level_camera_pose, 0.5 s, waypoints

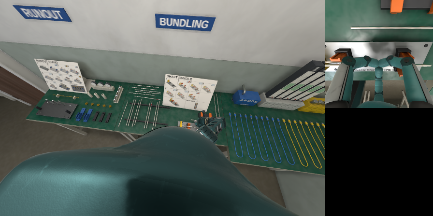R 312 885 288, 1 100 1, 79 0 -61, 3, tips 0 -8 136, 6 4 137, -12 7 136. Base. Camera 1700, 0 88 47, 100 0 0
R578721322501600501579500439003t500500500i500500500m500500500 B500500500

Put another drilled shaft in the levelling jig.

R570713325500600500580500440035t500482501i516510500m490506500
